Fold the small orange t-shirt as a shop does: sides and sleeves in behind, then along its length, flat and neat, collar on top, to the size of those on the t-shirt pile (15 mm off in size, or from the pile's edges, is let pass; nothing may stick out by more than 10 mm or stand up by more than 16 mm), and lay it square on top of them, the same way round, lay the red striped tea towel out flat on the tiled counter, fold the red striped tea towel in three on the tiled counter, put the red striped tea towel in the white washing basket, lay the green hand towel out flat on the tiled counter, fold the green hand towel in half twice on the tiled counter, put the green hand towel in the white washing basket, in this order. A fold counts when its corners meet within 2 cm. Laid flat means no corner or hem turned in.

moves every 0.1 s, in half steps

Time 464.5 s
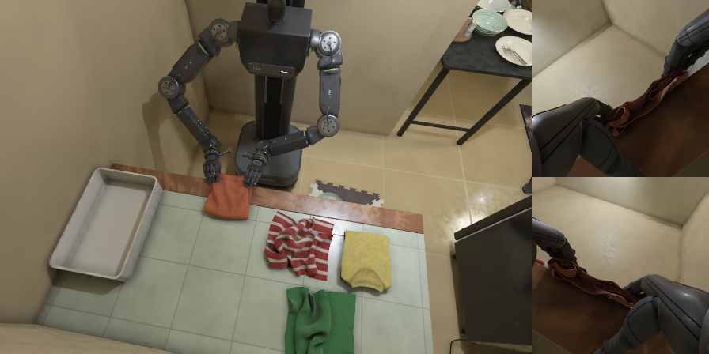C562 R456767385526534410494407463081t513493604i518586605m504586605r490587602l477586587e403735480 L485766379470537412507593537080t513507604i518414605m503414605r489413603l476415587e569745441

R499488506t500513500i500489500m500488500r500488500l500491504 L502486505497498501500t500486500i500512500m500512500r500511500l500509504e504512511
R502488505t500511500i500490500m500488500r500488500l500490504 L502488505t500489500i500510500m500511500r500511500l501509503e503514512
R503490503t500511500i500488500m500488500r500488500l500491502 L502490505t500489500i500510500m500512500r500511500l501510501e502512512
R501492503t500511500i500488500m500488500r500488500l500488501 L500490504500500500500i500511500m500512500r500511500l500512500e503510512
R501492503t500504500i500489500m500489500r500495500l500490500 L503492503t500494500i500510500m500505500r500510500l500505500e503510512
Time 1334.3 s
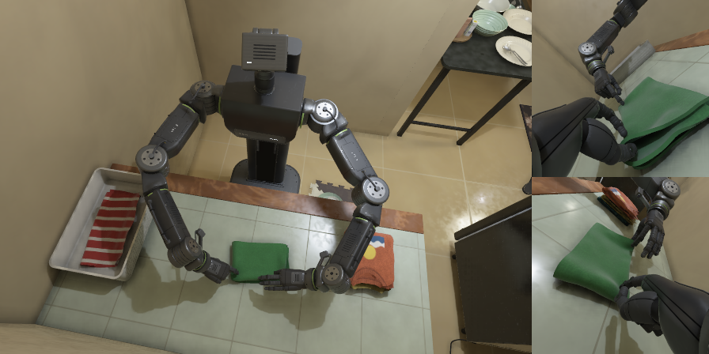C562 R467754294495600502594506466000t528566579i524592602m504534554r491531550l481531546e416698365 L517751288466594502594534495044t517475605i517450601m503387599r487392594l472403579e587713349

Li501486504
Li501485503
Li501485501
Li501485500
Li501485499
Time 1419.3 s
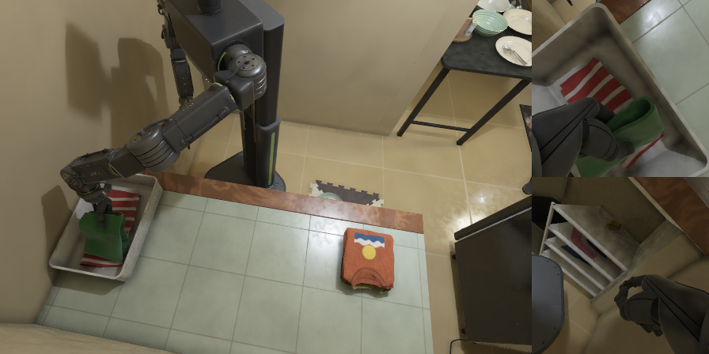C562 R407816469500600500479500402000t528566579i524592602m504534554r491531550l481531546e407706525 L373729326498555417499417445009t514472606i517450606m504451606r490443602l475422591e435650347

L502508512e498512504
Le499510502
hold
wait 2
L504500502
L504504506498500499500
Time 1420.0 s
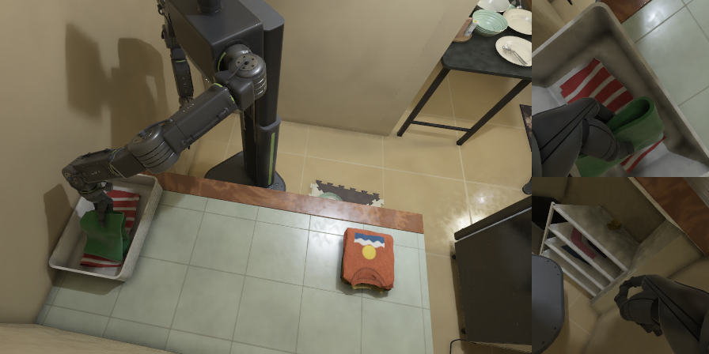C562 R407816469500600500479500402000t528566579i524592602m504534554r491531550l481531546e407706525 L373730327498555416499416445009t514472606i517450606m504451606r490443602l475422591e435651348

L502508510
L502508512
L502508510
L502508510
L502510510497500501500e500512504
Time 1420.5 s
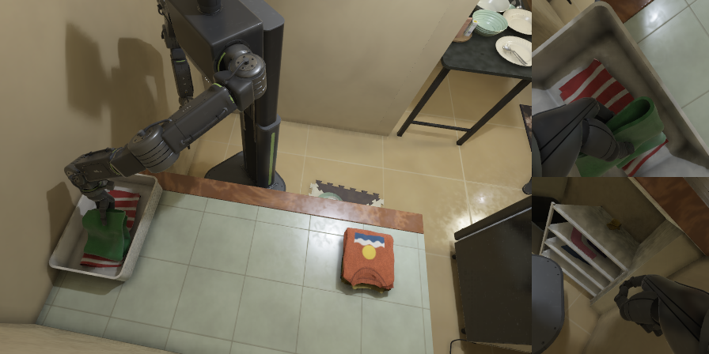C562 R407816469500600500479500402000t528566579i524592602m504534554r491531550l481531546e407706525 L373732329498554416498416446009t514472606i517450606m504451606r490443602l475422591e434652349

L502510510e498518504
L502510512
L502510510
L504508511
L502508510497500501500
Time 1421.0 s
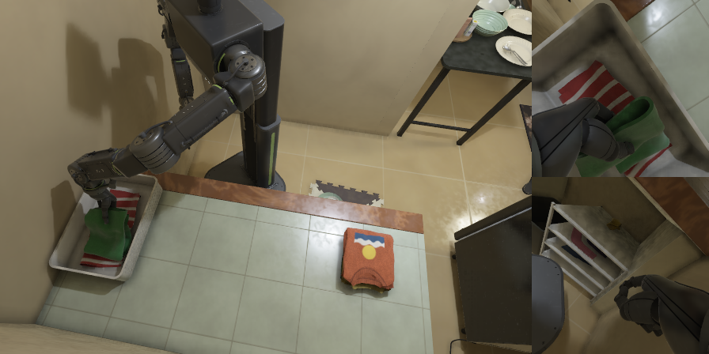C562 R407816469500600500479500402000t528566579i524592602m504534554r491531550l481531546e407706525 L372735331498553415499415447009t514472606i517450606m504451606r490443602l475422591e434655349

L502510510
L502510510
L502510510
L502510510
L502510510498500499500
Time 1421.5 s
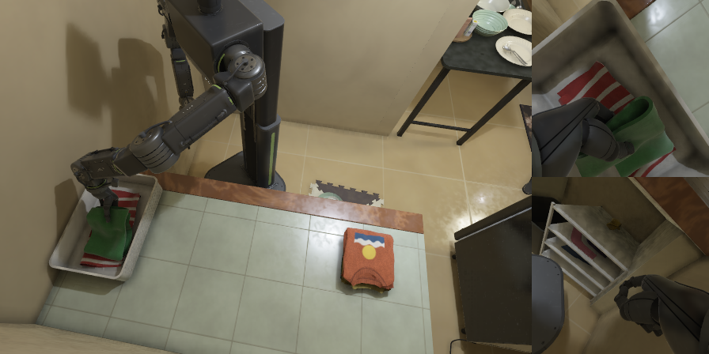C562 R407816469500600500479500402000t528566579i524592602m504534554r491531550l481531546e407706525 L372737333498552415499415448009t514472606i517450606m504451606r490443602l475422591e433656351

L502510510
L502510510
L502510510497500501500
L502510510
L502512510497500501500
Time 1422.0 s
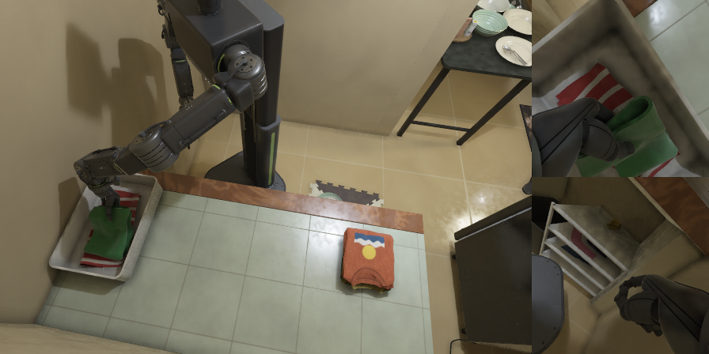C562 R407816469500600500479500402000t528566579i524592602m504534554r491531550l481531546e407706525 L372739335498551414499414449009t514472606i517450606m504451606r490443602l475422591e432658352

L503512508
L503512508497500501500
L503512508
L503510508497500501500
L503510508
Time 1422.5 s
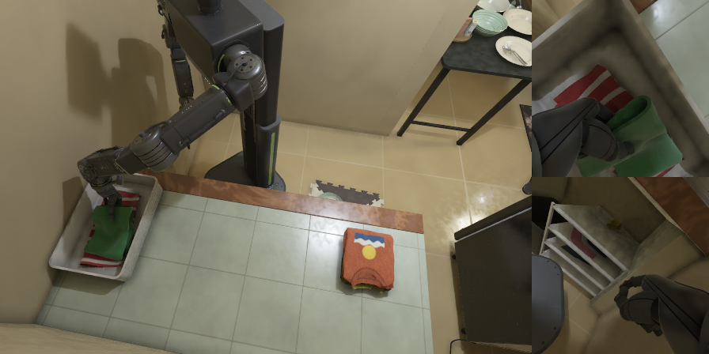C562 R407816469500600500479500402000t528566579i524592602m504534554r491531550l481531546e407706525 L372742336498550413499413450009t514472606i517450606m504451606r490443602l475422591e432660354

L501510507498500499500
L501512507498500499500
L503512508
L503512508497500501500
L503512508497500501500
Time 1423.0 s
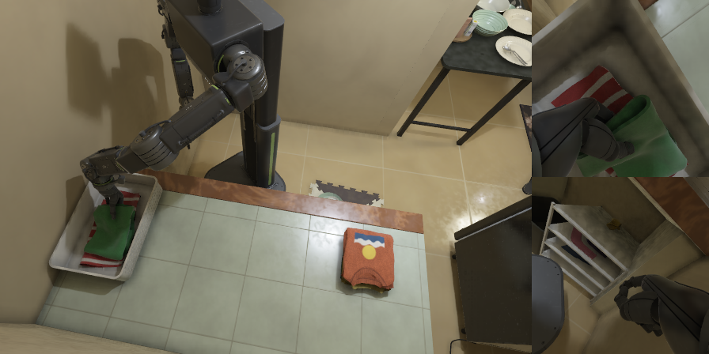C562 R407816469500600500479500402000t528566579i524592602m504534554r491531550l481531546e407706525 L372744338498548413499413452009t514472606i517450606m504451606r490443602l475422591e431662356

L501512507497500501500e500520511
L501512507497500501500
hold
hold
hold
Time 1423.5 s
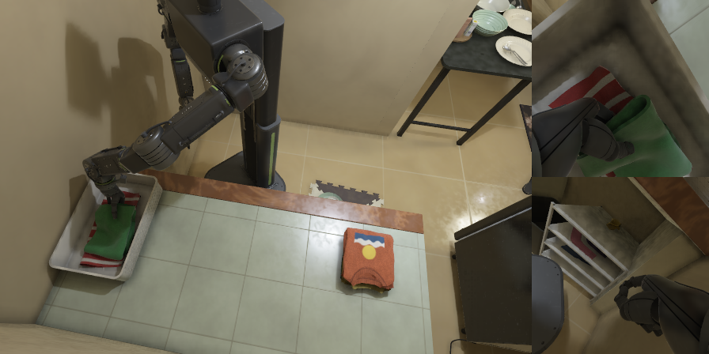C562 R406816469500600500479500402000t528566579i524592602m504534554r491531550l481531546e407706525 L372747339498547412499412453009t514472606i517450606m504451606r490443602l475422591e431665357

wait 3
L504500502502502501500
L505500504503504499500
L504500506504506500500
L504500506506508501500
L504502506506508501500
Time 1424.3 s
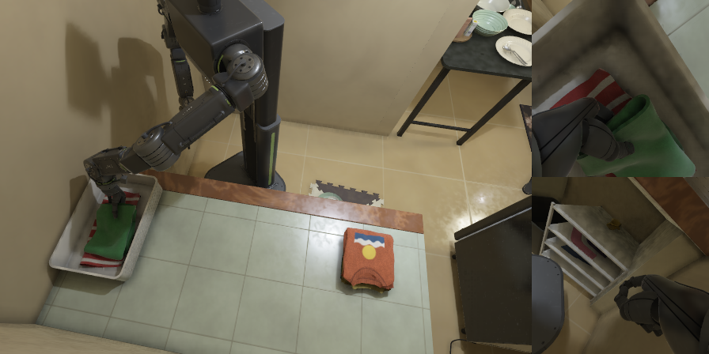C562 R407816469500600500479500402000t528566579i524592602m504534554r491531550l481531546e407706525 L372747340496549413497413451009t514472606i517450606m504451606r490443602l475422591e431665356

L503502508507508499500
L504502506507508499500
L503502508507508499500
L504502506506508501500
L504500506506506501500
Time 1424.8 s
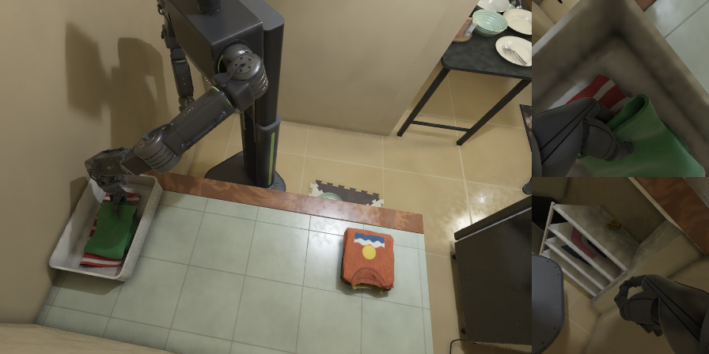C562 R407816469500600500479500402000t528566579i524592602m504534554r491531550l481531546e407706525 L372748342491553416494415447009t514472606i517450606m504451606r490443602l475422591e432664355

hold
L504498502502502501500
hold
Li500505499
hold
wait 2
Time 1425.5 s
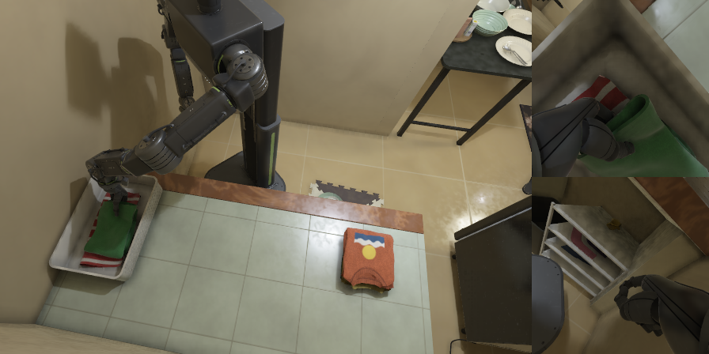C562 R407816469500600500479500402000t528566579i524592602m504534554r491531550l481531546e407706525 L372748342489554417493416446009t514472606i518450607m504451606r490443602l475422591e433664354

hold
L502500501t499511499i500493500m500494499r500495500
Lt498520499
Lt495532499i500495500
Lt496524499i500500499r500499500
Lt497517498i500502499
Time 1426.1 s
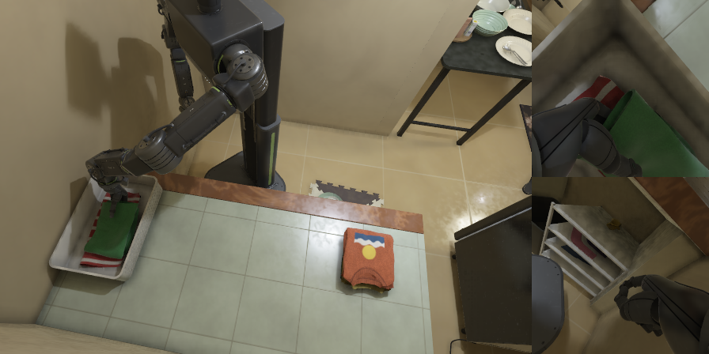C562 R407816469500600500479500402000t528566579i524592602m504534554r491531550l481531546e407706525 L372749342489554417493416446044t510501605i518444606m504445605r490438602l475422591e433664354

Lt498509498
hold
hold
Lt500501500
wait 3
L502498501503500499500
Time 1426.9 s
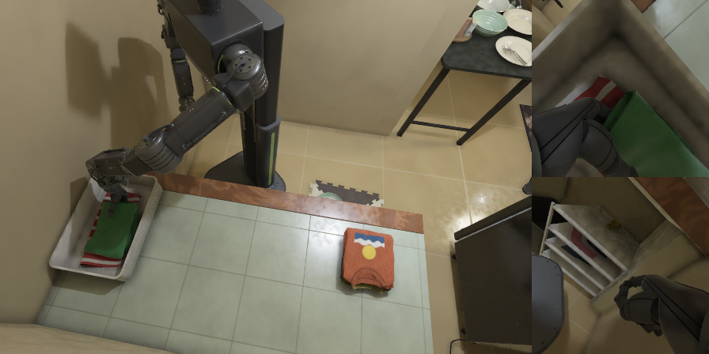C562 R407816469500600500479500402000t528566579i524592602m504534554r491531550l481531546e407706525 L372749342489554417493416446052t508510603i518445606m504445605r490438602l475422591e433664354

L504498502504500500500
L505500504507500499500
L504500506511500500500
L503500508513500499500
L503500508513500499500
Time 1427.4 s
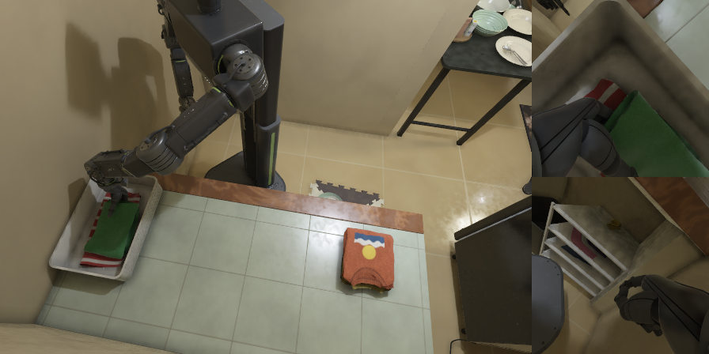C562 R407816469500600500479500402000t528566579i524592602m504534554r491531550l481531546e407706525 L372749344490560421492420440052t508510603i518445606m504445605r490438602l475422591e434665353

L504500511514500497500
L504500511516500498500
L503500512516500498500
L504500511516500498500
L504500511516500498500
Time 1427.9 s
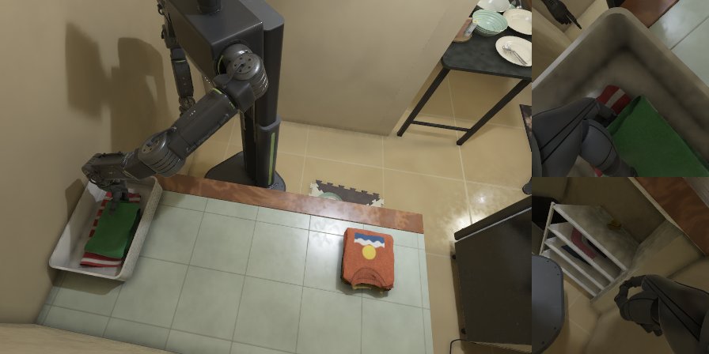C562 R407816469500600500479500402000t528566579i524592602m504534554r491531550l481531546e407706525 L373749346490568427491427433052t508510603i518446606m504445605r490438602l475422591e435665352

L504500511516500498500
L505498513516500498500
L505498513516500498500
L505498513513500499500
L505500513513500499500
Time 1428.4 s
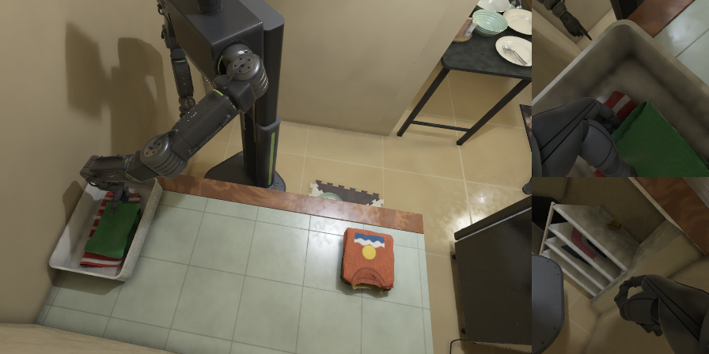C562 R407816469500600500479500402000t528566579i524592602m504534554r491531550l481531546e407706525 L373750349492576436490435424052t508510603i518446606m504445605r490438602l475422591e436666351

L505498513512500498500
L505498513512500498500
L505498513512500498500
L505498513511500500500
L505498513509500499500
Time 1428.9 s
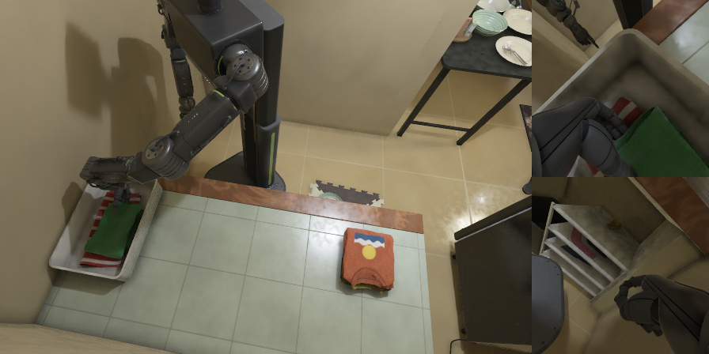C562 R407816469500600500479500402000t528566579i524592602m504534554r491531550l481531546e407706525 L374750352492582443489442419052t508510603i518446606m504445605r490438602l475422591e437667351

L505498513509500499500
L503498512507500499500
L503498508
hold
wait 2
L504492500503500499500
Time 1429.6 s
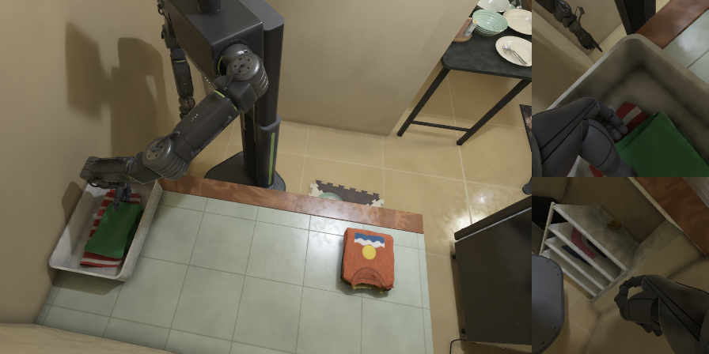C562 R407816469500600500479500402000t528566579i524592602m504534554r491531550l481531546e407706525 L374750354493584446489445417052t508510603i518446606m504445605r490438602l475422591e437667351

L504484500504500500500
L505478498504500500500
L507474499506500501500
L508474497507500499500
L509474495507502499500
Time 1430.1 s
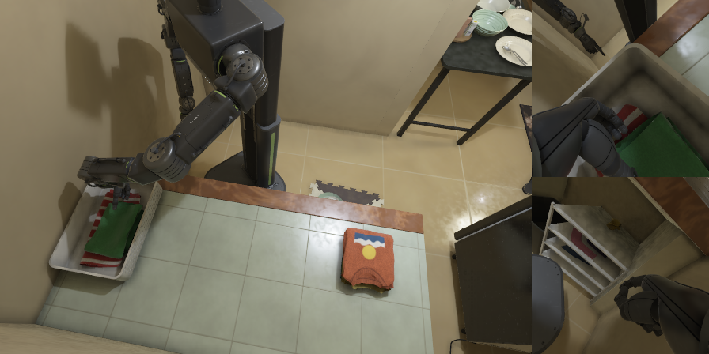C562 R407816469500600500479500402000t528566579i524592602m504534554r491531550l481531546e407706525 L375746354493586449489448415052t508510603i518446606m504445605r490438602l475422591e439666348

L511478494507502499500
L512482492507502499500
L513486490509500499500
L514488487512500498500
L517490481512502498500
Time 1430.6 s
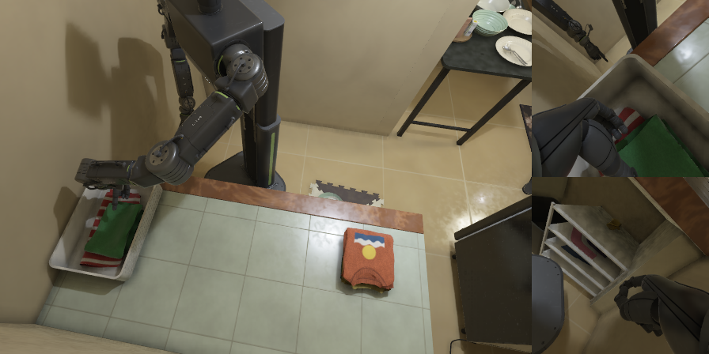C562 R407816469500600500479500402000t528566579i524592602m504534554r491531550l481531546e407706525 L376743353493588453487453413052t508510603i518446606m504445605r490438602l475422591e442664345

L518492477512502498500e510492487
L517494475512502498500e514494488
L516494472510500498500
L515496474509500499500
L515498476507502499500
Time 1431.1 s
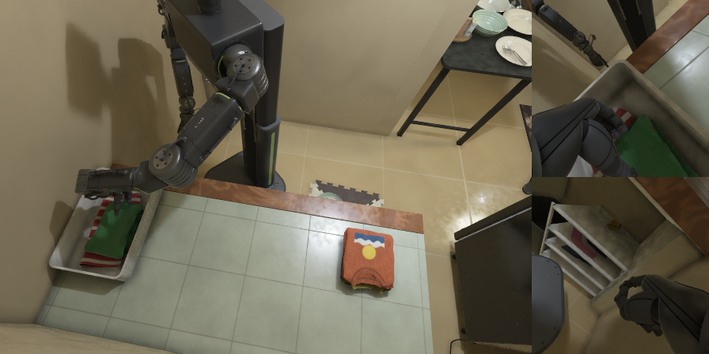C562 R407816469500600500479500402000t528566579i524592602m504534554r491531550l481531546e407706525 L380741348494592461486461409052t508510603i518446606m504445605r490438602l475422591e444664342

L513504475
L512508477
L510512482
L507514490
L506516496
